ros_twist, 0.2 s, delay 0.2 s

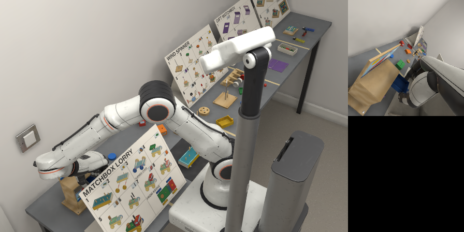R 492 226 133, -13 -10 -99, 12 -99 9, 27, tips 20 34 176, 21 101 178, 9 64 91, -15 61 80, -31 59 73. Base. Camera -308 801 1279, 44 -61 -66, -82 -57 -2

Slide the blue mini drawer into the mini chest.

twist: {linear: {x: 0.052, y: 0.002, z: -0.003}, angular: {x: 0.00, y: 0.00, z: 0.00}}
gripper: {position: 0.029}
thumb: {thumb_x: 0.001, thumb_y: -0.015, thumb_z: 0.000}
index: {index_x: 0.001, index_y: 0.021, index_z: 0.000}
middle: {middle_x: 0.000, middle_y: 0.000, middle_z: 0.000}
ring: {ring_x: 0.000, ring_y: 0.000, ring_z: 0.000}
little: {little_x: 0.000, little_y: 0.000, little_z: 0.000}
cmd_vel: {linear: {x: 0.000, y: 0.000}, angular: {z: 0.00}}
